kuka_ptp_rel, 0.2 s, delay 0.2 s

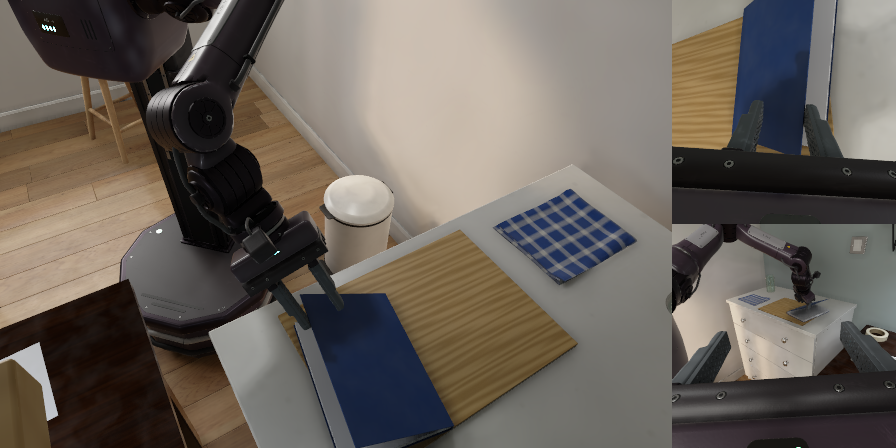R joints 22 46 15 130 -69 38 -108, 372 -101 328, 4 100 -7, 100 -4 5, 110. L joints -37 127 14 94 -64 -11 -35, 503 580 92, 20 59 -79, 53 -74 -42, 40. Torso joints 673. Camera 812 675 599, -66 -16 -73, -25 97 2

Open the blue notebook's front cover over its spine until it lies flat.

R: PTP_REL {A1 -0.07, A2 -0.04, A3 0.14, A4 0.16, A5 0.00, A6 0.00, A7 0.10}
L: PTP_REL {A1 3.15, A2 -1.16, A3 -1.40, A4 0.49, A5 -0.53, A6 0.15, A7 -2.24}
L: GRIP(40.1)
